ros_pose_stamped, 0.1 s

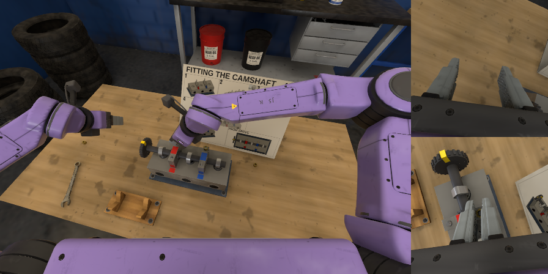R 415 99 161, 21 49 -85, 92 -39 0, 12. L 481 330 176, 62 0 -79, 0 -100 0, 61. Base. Head 0 56. Camera 121 0 611, 56 0 -83, 0 -100 0
right_pose: {position: {x: 0.4151, y: 0.0988, z: 0.1609}, orientation: {x: -0.801, y: -0.531, z: -0.231, w: 0.151}}
right_gripper: {position: 0.0119}
left_pose: {position: {x: 0.4807, y: 0.3300, z: 0.1765}, orientation: {x: 0.945, y: -0.001, z: 0.326, w: 0.001}}
left_gripper: {position: 0.0613}
base: {forward: 0.0000, left: 0.0000, turn_left: 0.000}
head: {pan: 0.000, tilt: 0.978}

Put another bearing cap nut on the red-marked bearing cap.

right_pose: {position: {x: 0.4156, y: 0.0989, z: 0.1608}, orientation: {x: -0.875, y: -0.399, z: -0.249, w: 0.115}}
right_gripper: {position: 0.0000}
left_pose: {position: {x: 0.4807, y: 0.3302, z: 0.1764}, orientation: {x: 0.945, y: -0.001, z: 0.326, w: 0.001}}
base: {forward: 0.0001, left: 0.0000, turn_left: 0.000}
